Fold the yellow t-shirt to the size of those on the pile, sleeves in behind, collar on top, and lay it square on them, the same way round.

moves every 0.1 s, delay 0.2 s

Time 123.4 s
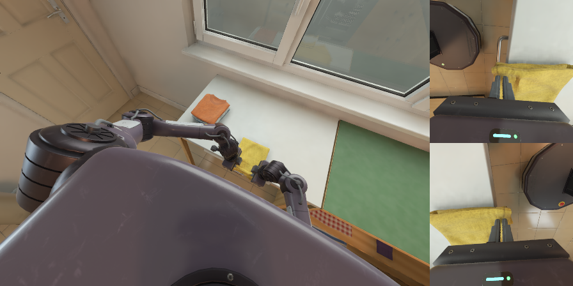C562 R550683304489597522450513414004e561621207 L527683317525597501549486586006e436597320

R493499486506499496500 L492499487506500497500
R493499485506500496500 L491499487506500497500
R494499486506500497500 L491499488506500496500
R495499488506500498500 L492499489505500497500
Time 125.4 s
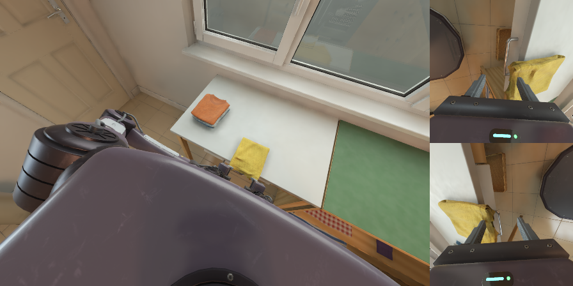C562 R543682289506585552457549424070e591607193 L517682303542585531544451575070e421593317

R498500493512501493500 L496500495512500493500
R499501495512501493500 L497500498512499493500
R500501498511500494500 L498500499512499493500
R500501499511500494500 L500500500511500493500e507516482
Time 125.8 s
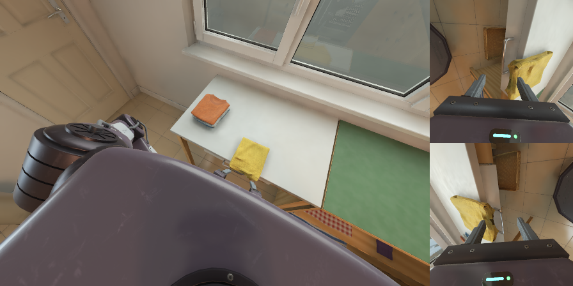C562 R542683285513574566463566435070e589608192 L515683300551574545538435565070e427599315

R500502500512501493500 L501501501511500493500e502516478
R500503501512501493500 L500503501512499493500e500516475
R500504501511500494500 L500504500512499493500e501516473
R501505500511500494500 L501505500511500493500e501514473
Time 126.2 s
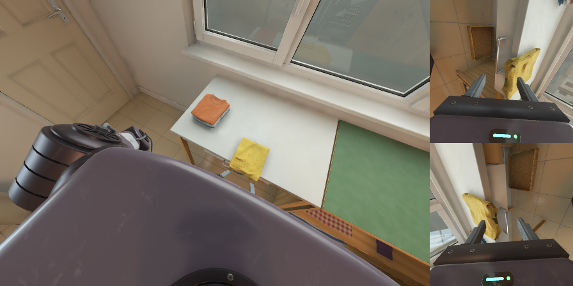C562 R542683285520559578470580448070e583611192 L515683301557560556531421553070e430606307

R501506500511500493500 L501505501511500494500e502513474
R500506500511500493500 L500505501511500494500e504513473
R500505500511500494500 L500505500511500493500e506512471
R500504501511500494500e473507503 L500505500512500493500e508511470
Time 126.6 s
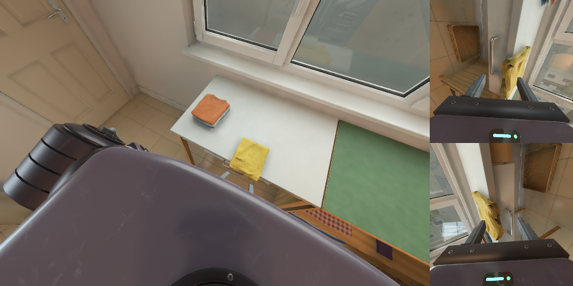C562 R542686286526542587478590463070e576615194 L515686301562543566522410538070e431612296

R501504502511500494500e470507501 L501504501511500494500e510510471
R502504502511500494500e469506502 L502503503510500494500e511509472
R503503505510500494500e471506506 L503503505509500494500
R504502508508501495500e473505509 L504502507509500495500e517507478
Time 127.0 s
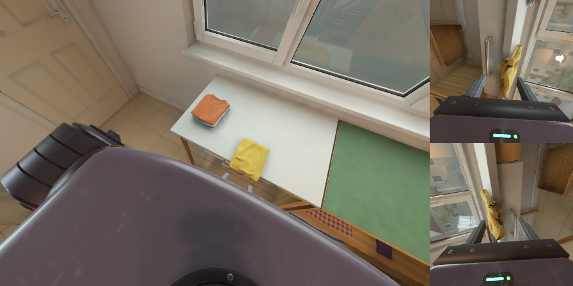C562 R542688286528526592486596477070e565618196 L516688302566526571513404523070e434617283

R505501508507501496500e476503511 L506501509508499496500e517505478
R505501507506500497500e480502511 L504502507505499497500e516504481
R504501505504500497500e484501510 L503502505504500498500e513502486
R502501503503500498500e488501508 L502501503503500498500e510502490
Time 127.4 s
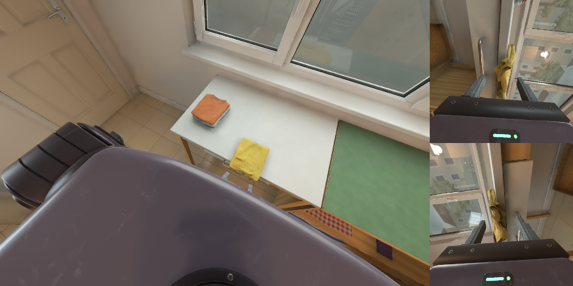C562 R544689290531509595495600492070e553620199 L518689305567509574504400508070e441620272

Re493501504 Le506501494
L500499500501500500500
L500499500
hold
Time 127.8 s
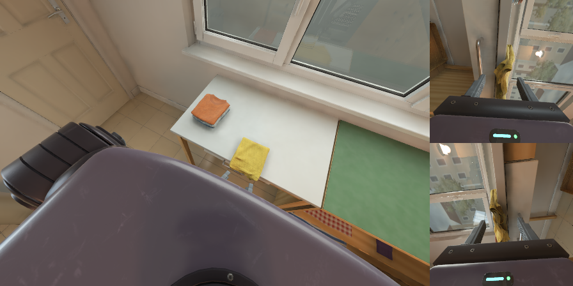C562 R545690291530503595498600497070e547620203 L518690307567504574502400504070e446621268

hold
R502500501 L500500501
R504499503 L501499503
R504499503 L501499505
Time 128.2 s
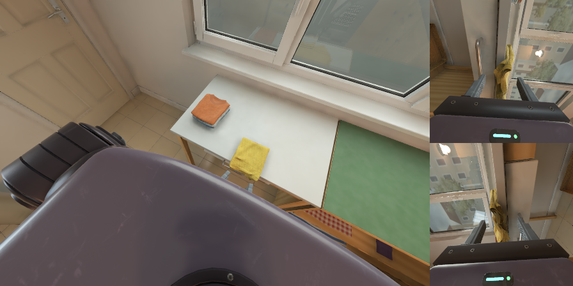C562 R545690291530504595498600497070e547621203 L519690307567503574502400503070e446621268

R504499503 L501500505
R504499503501500499500e499500499 L501499505e499500499
R504499503e498500499 L502499504e499500498
R503500503 L501499504
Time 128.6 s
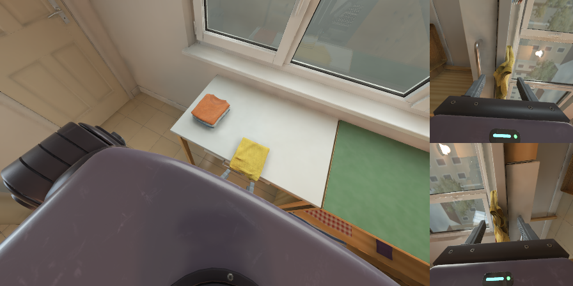C562 R547690293530503595498600497070e549621203 L519690309567503574502400503070e446621269

R503500503 L501499504
R503499504 L502500505
R504499504 L502500505501500499500
R504499503 L502499504
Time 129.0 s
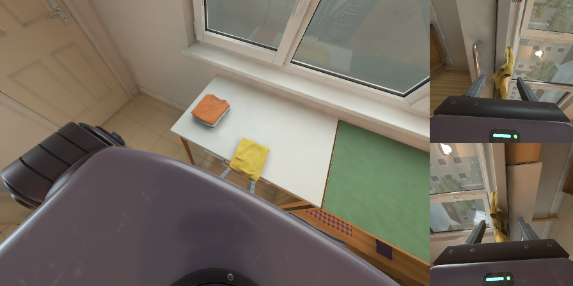C562 R549690295530503595498600498070e548621203 L520690311567503574502400503070e445621269

R503500503 L503499504
R503500504 L502499504
R503499504501500499500 L502499504e498500499
R503499504 L502499504e498500498
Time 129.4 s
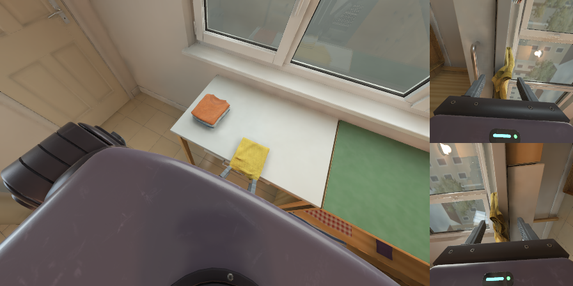C562 R550690296530503595498600498070e549621204 L521690314567502574501400502070e447621270

R502499504 L502499504e500501500
R502499503 L503499504e502502501
R502499504 L503499504e503502500
R502499504 L503499503501500500500e504501500
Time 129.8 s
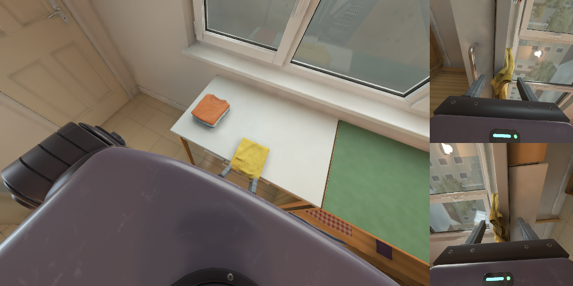C562 R552689299530502595499600499070e549621206 L522690316567502574501400502070e447621270

R502500504 L503499504e504501500
R502500504501500499500 L503499504e503502500
R502499505 L503499504e502502500
R501498505 L503499504501500499500e504501500
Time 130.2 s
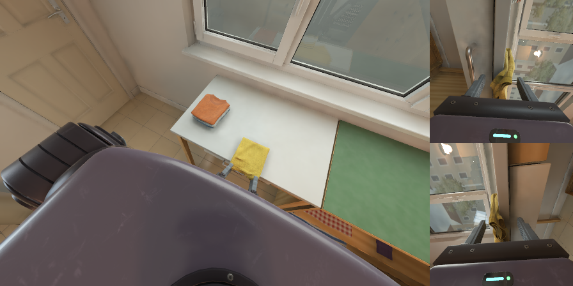C562 R553690301530501595499600499070e550621207 L524689318567501574501400501070e448621270

R502498505 L503499503e504501499
R502498503501500500500 L503498502
R501496502 L502496501
R500495501 L500495501
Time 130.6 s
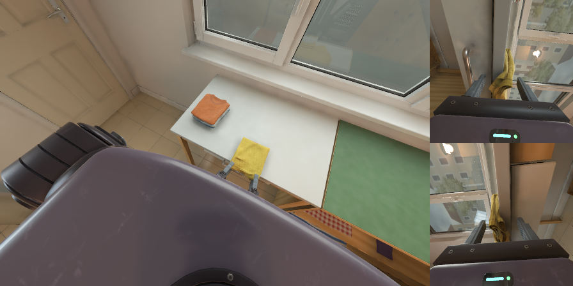C562 R554689303530500595500600500070e550621209 L525689320567500574500400500070e449621270

hold
hold
hold
hold
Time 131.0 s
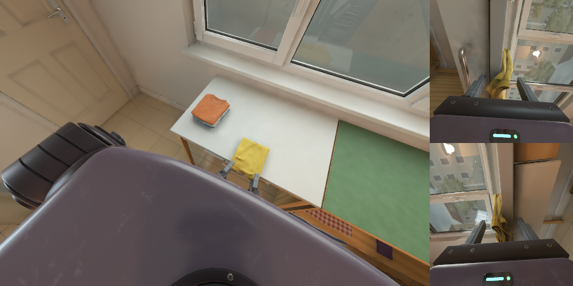C562 R554687304530500595500600500070e551621208 L525688320567500574500400500070e447621271

R500499499500500500460 L500499500500500500460
R500499500500500500460 L500499500500500500460
R500499499500500500460 L500499499500500500460e498499496
L500499499500500500460e498499495
L500499499500500500460e499500498
R499500500500500500460 L500499500500500500490
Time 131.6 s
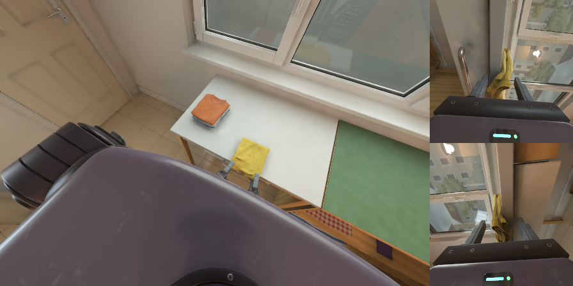C562 R554687304530500595500600500070e551621208 L525688320567500574500400500051e447621270

R500500500500500500460 L499500500500500500490
R500499500500500500490 L499500499500500500490
R500499499500500500490 L500500499500500500495
R500499499500500500490 L500499499500500500493
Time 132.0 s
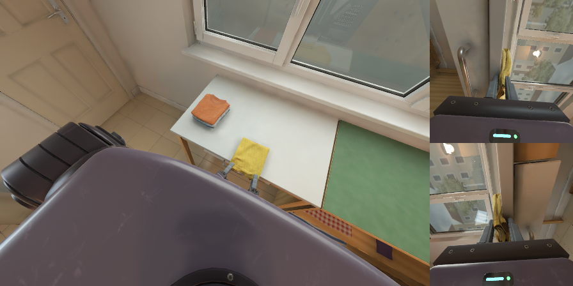C562 R554688304530500595500600500030e551621208 L526688320567500574500400501011e446621270

R500500499500500500493
R499500499500500500493
hold
hold
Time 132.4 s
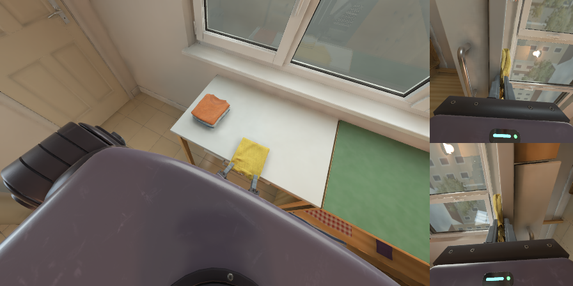C562 R554688304530500595500600500008e551621208 L526688320567500574500400501007e446621270

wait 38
R500499499
L500499499
R500498499 L500498499
hold
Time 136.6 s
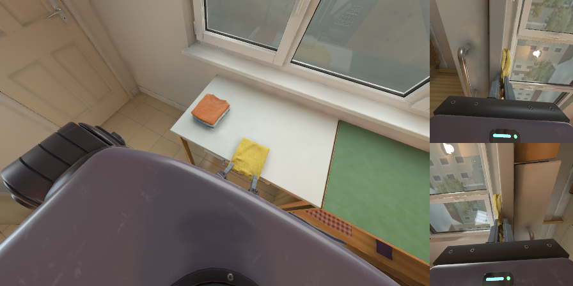C562 R554687304530500595500600500008e551621208 L526688320567500574500400501008e446621270

L500498500
hold
hold
R500499499500501500500
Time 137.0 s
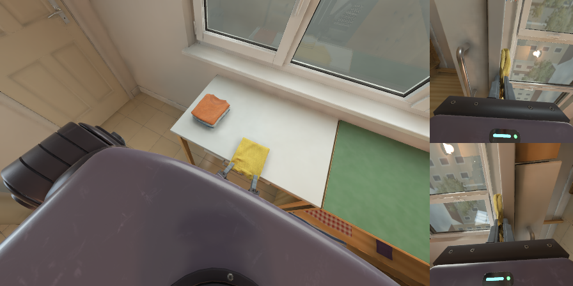C562 R554687304530500595500600500008e552621207 L526687320567500574500400501008e445621270

hold
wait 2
R499499500
R499496500e500497500 L500496499e500497497
R500489499e501490500 L500489499e500490497
